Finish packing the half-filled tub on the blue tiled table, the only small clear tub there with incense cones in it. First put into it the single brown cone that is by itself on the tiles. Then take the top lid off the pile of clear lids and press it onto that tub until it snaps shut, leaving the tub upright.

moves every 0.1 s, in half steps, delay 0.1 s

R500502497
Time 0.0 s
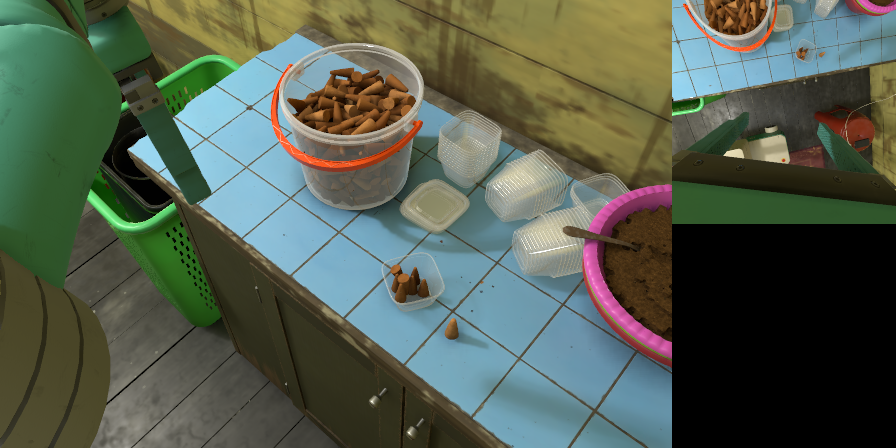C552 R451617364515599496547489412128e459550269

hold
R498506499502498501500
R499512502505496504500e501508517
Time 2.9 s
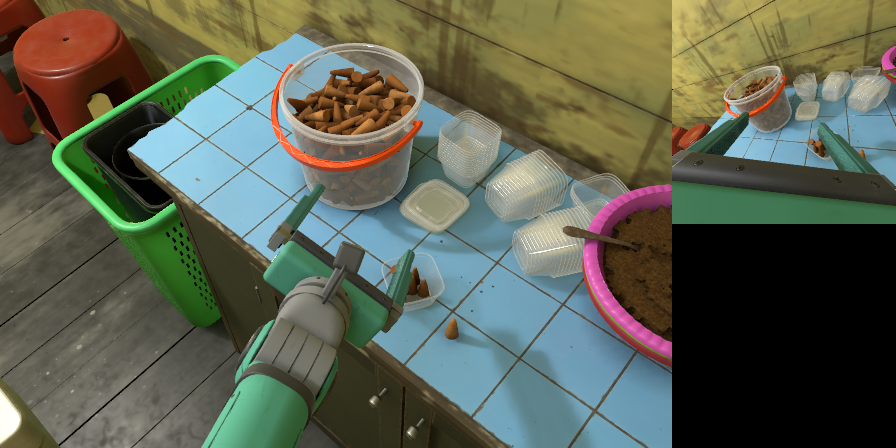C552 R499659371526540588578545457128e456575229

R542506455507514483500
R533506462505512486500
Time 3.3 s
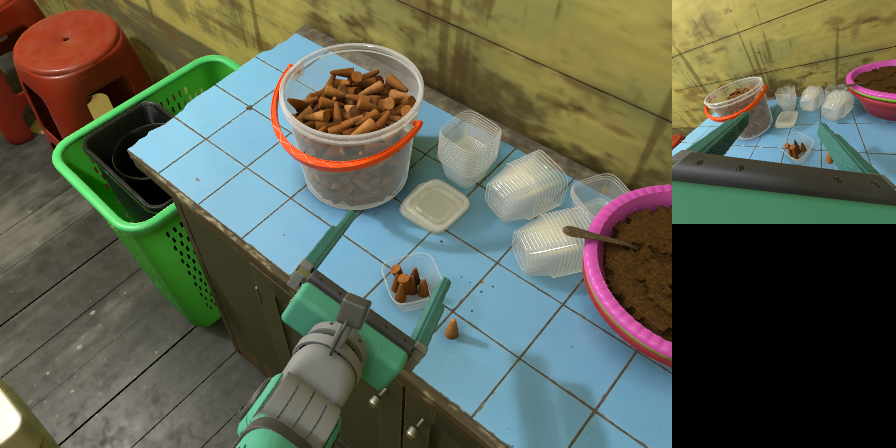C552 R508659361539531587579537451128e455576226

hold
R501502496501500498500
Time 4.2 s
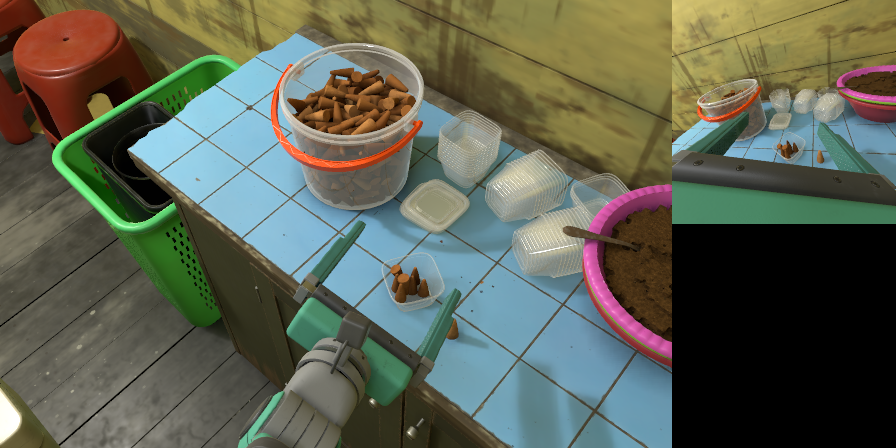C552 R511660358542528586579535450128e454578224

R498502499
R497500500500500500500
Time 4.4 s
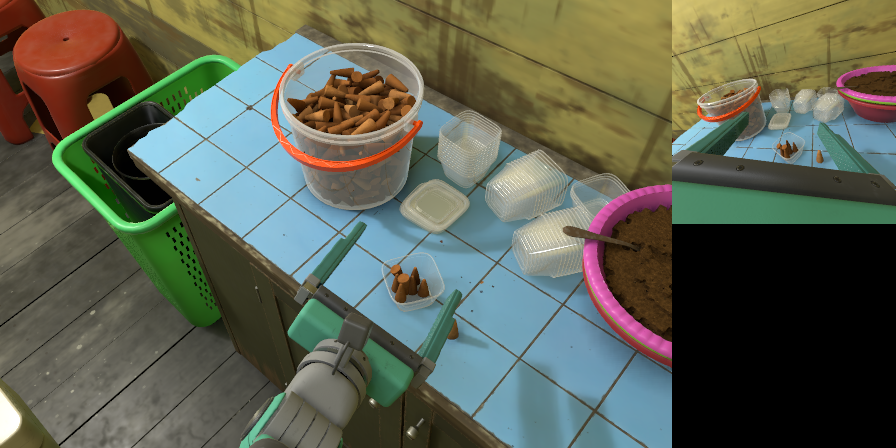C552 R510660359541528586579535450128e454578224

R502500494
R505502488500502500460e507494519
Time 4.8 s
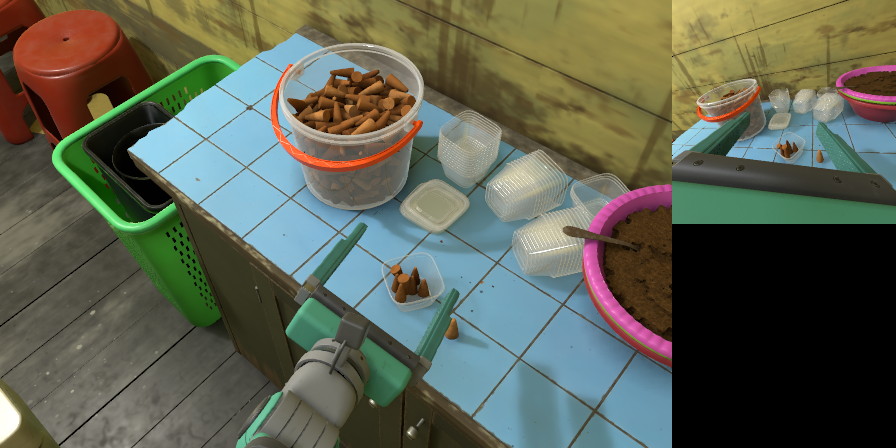C552 R510660358543529586579535449108e454577225

R508516497492512501460e517478547
R512522495487518499460e518474558
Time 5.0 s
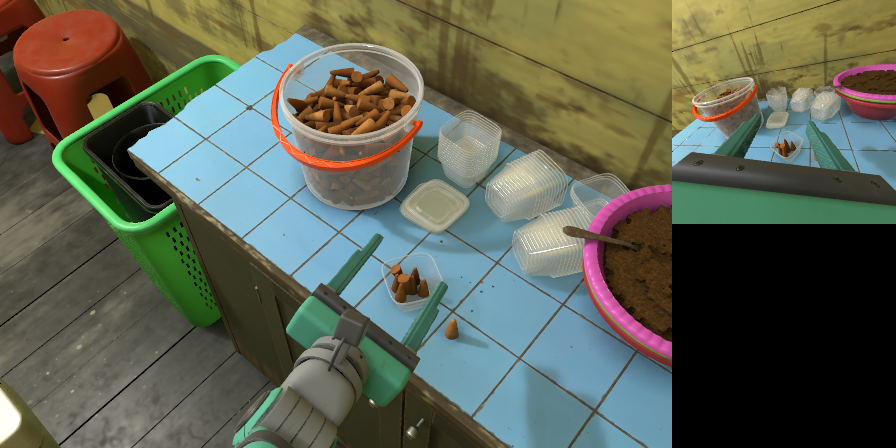C552 R511661358545531584577534446069e455575226

R515528495483522501476e523462576
R518532492480526501500e523458589
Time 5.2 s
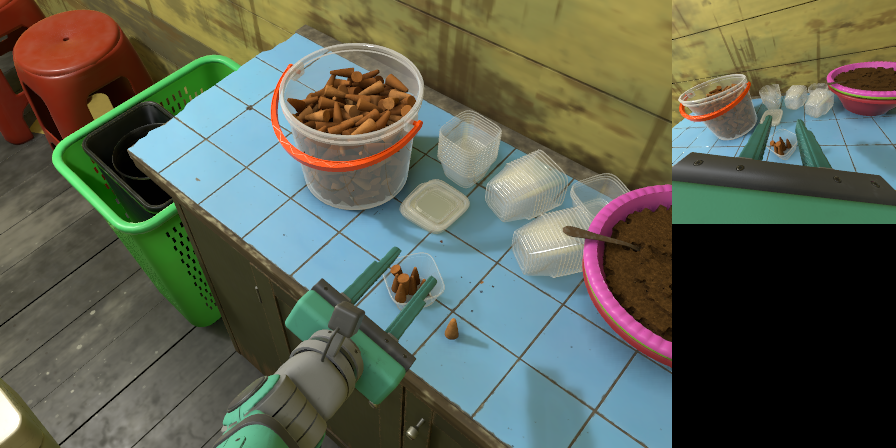C552 R512663358551535579573531439031e456573230

R521532489479528500500e520462595
R520534486477530501500e517472595
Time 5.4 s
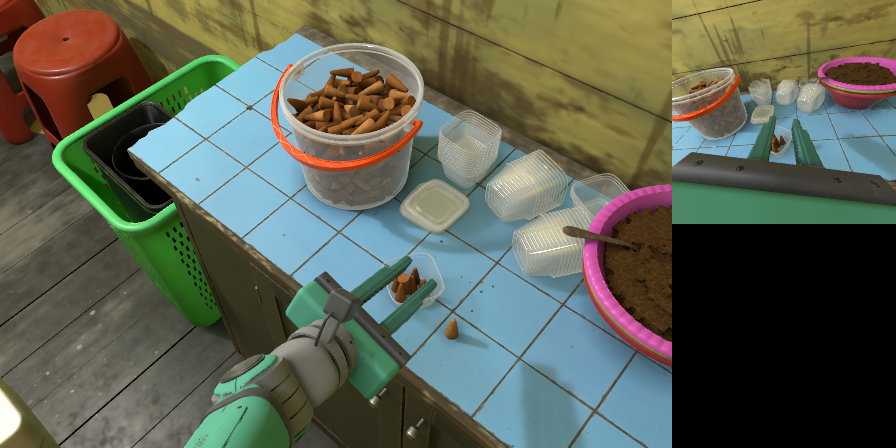C552 R514667357558541571567527430030e458568237

R518534486477530501500e514482593
R518532486477530501500e511492590
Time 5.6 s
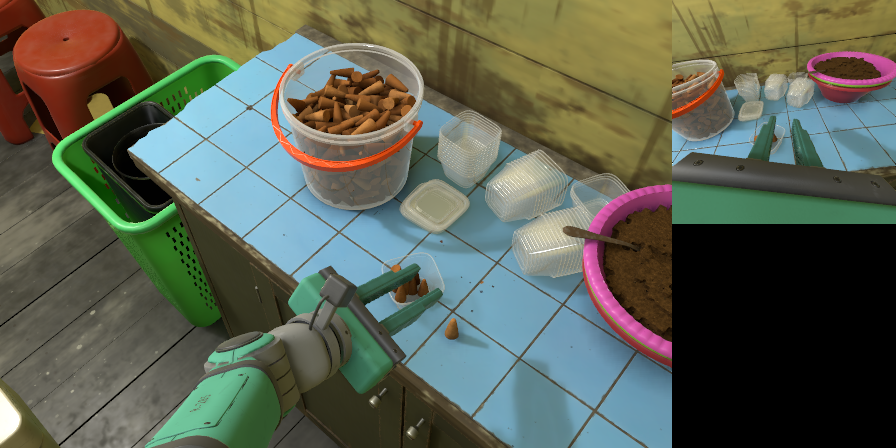C552 R516670356564546561559521422030e459565244

R518532486479530500500e510502586
R516530488479528500500e508512582
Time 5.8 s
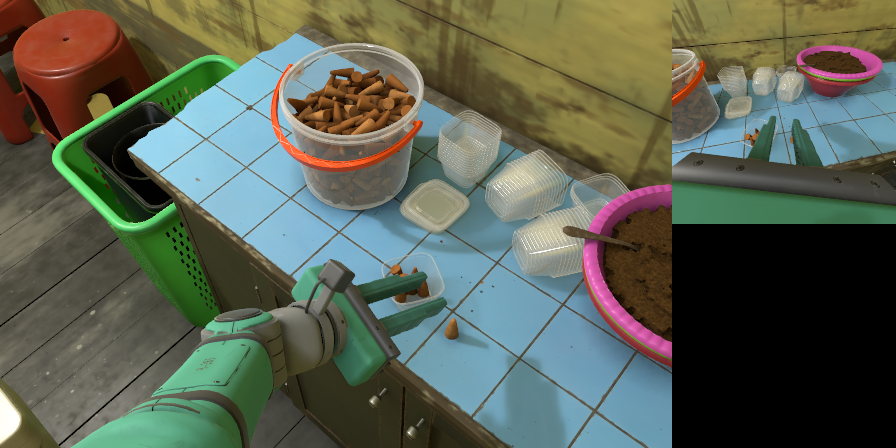C552 R518673355570551550550514415030e461564251

R513528488479526500500e506522569
R512524489483522501500e505530555
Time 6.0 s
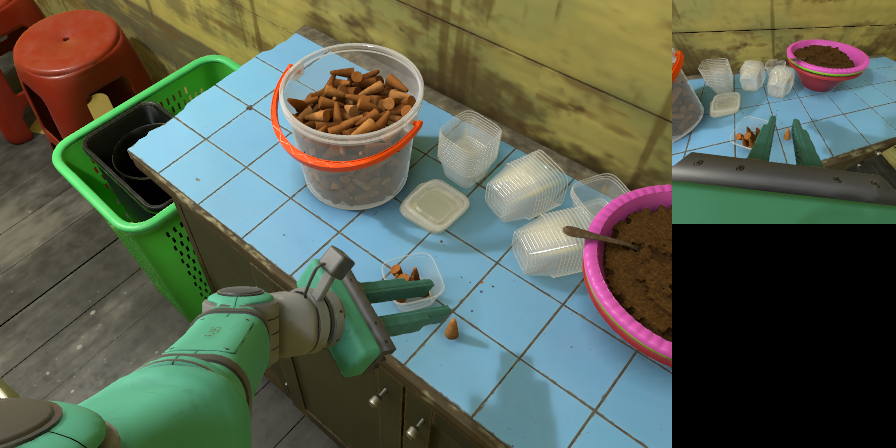C552 R520676354575554539542508409030e461565257

R509518489487518502500e504530541
R504512493492512501500e502526531
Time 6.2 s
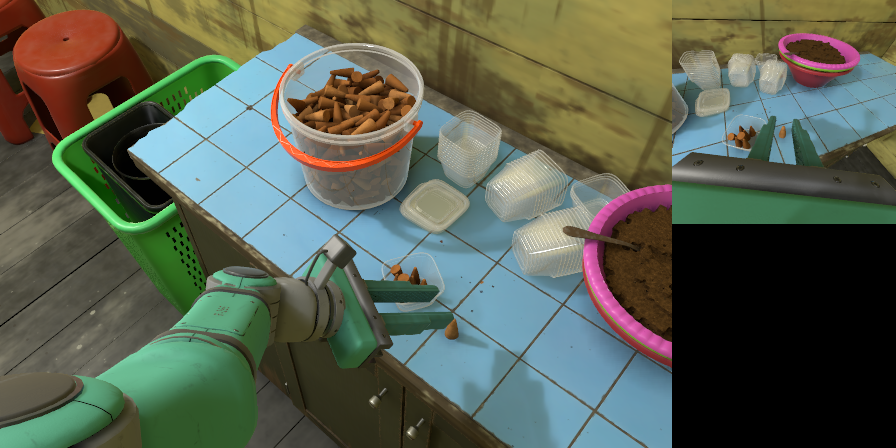C552 R521678353577557530535502406030e462567261

R502506494e501518523
hold
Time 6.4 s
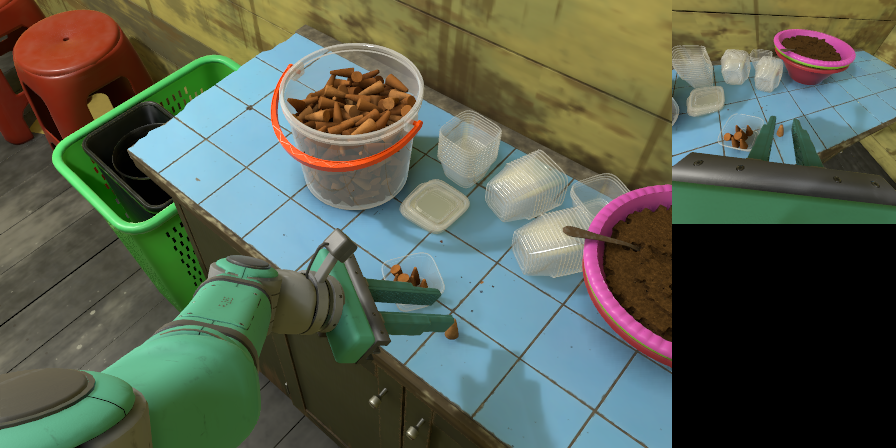C552 R522679352578557525531500405030e462570263

R500502497
hold
R500502497
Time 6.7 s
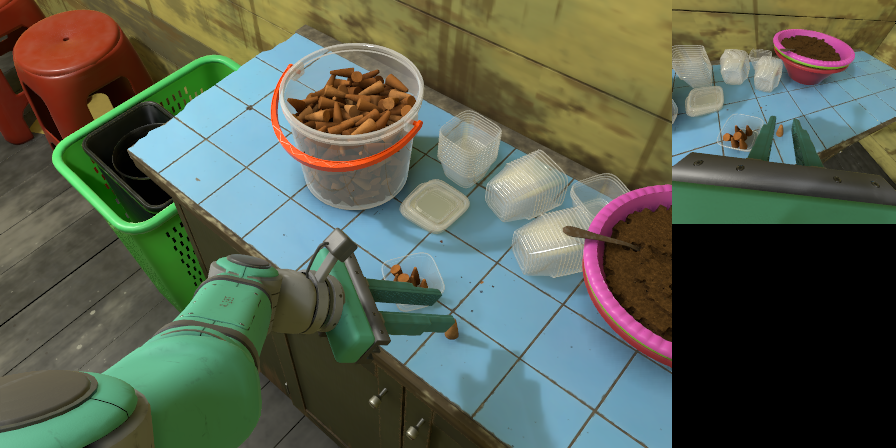C552 R522679352578557525531500405030e462570263

hold
R504504498500500500496
R511512502e501526514
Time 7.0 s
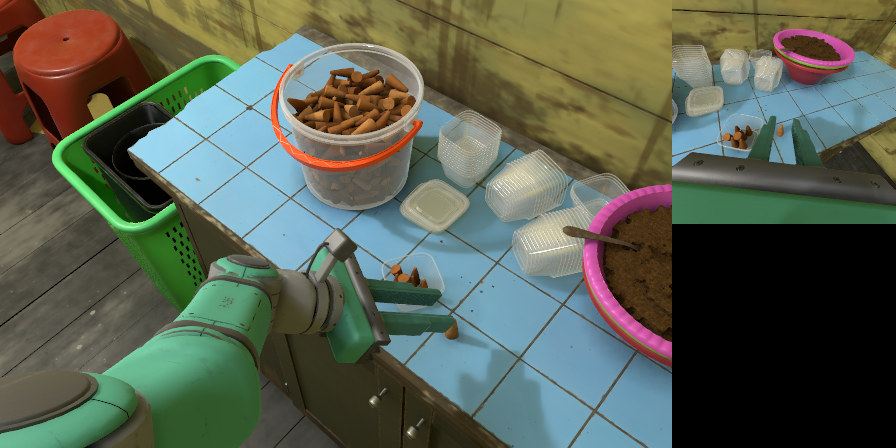C552 R522679353578557525531500405030e462570263

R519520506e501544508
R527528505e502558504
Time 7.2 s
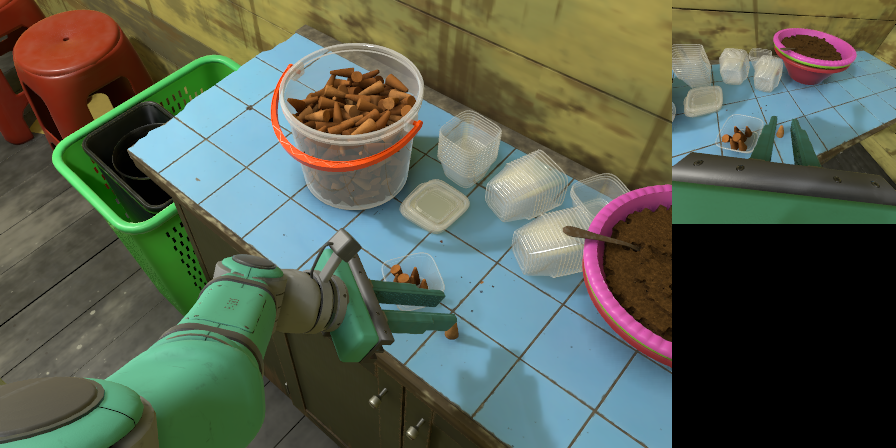C552 R523681353578558525531500405026e462572263

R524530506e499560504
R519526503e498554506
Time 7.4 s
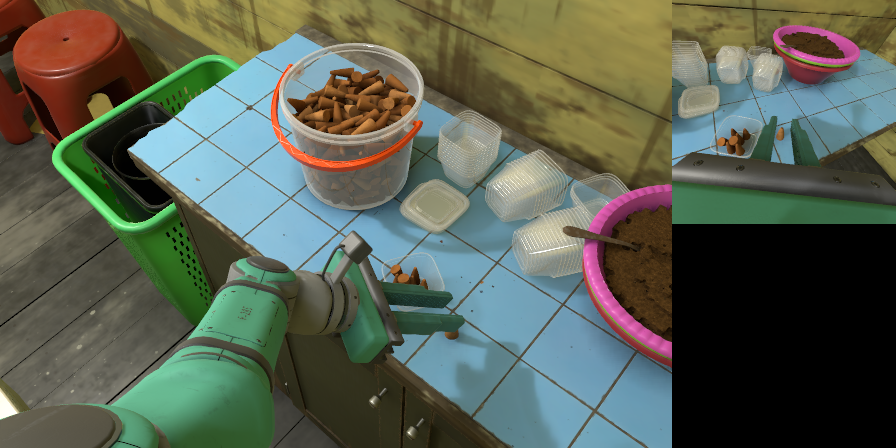C552 R526684354578558525531499405026e462577262

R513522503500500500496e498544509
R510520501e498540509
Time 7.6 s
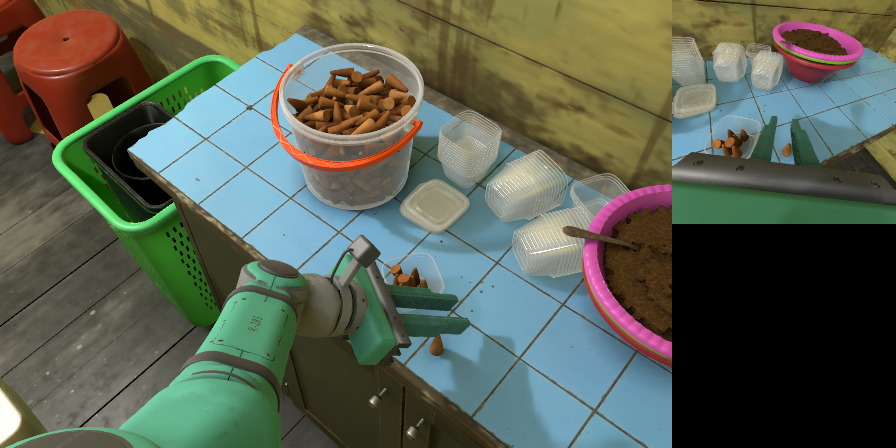C552 R528686355578558525531499405026e462582260

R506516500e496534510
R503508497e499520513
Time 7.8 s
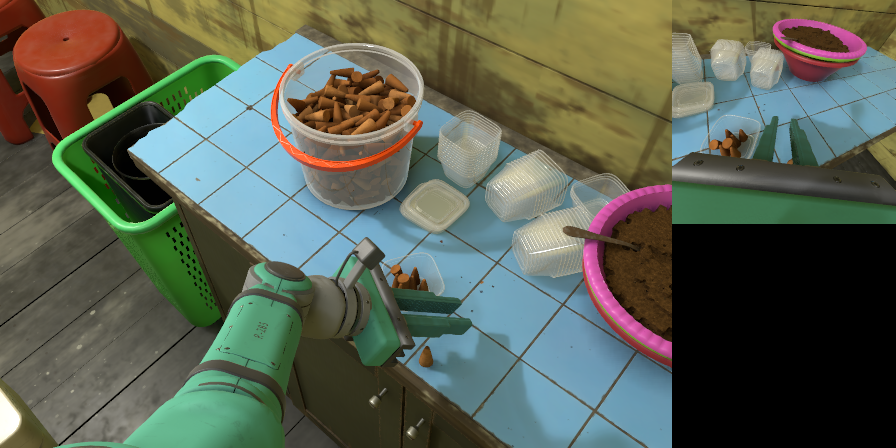C552 R529688355578558525531499405022e462586260

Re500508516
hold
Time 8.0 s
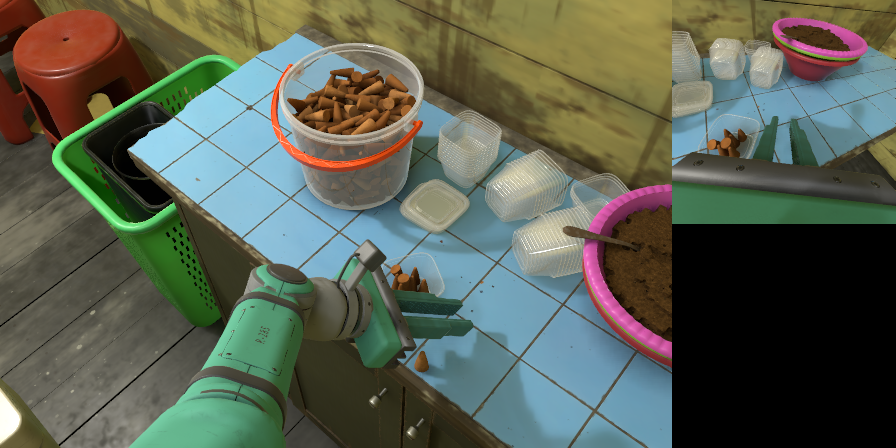C552 R529689355578558525531499405022e462588259

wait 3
R491496489500502500506
R479490479500504500500
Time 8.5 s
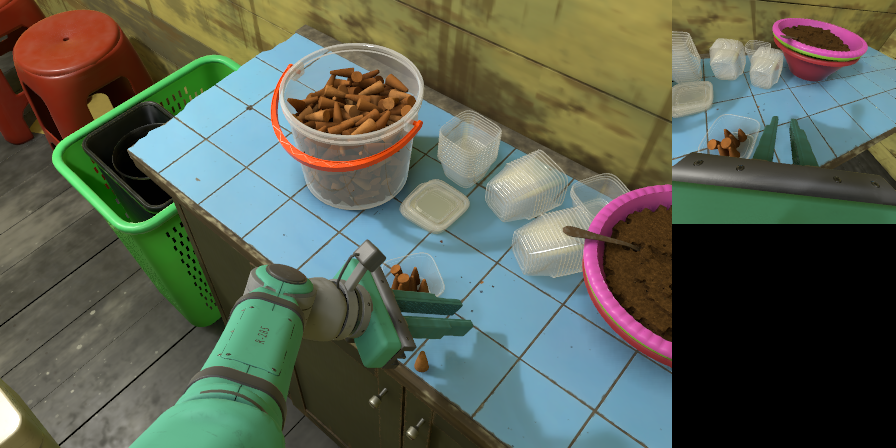C552 R529689355578558525531499405022e462588259

R464480465501508498500
R452474455501512498500e501486490
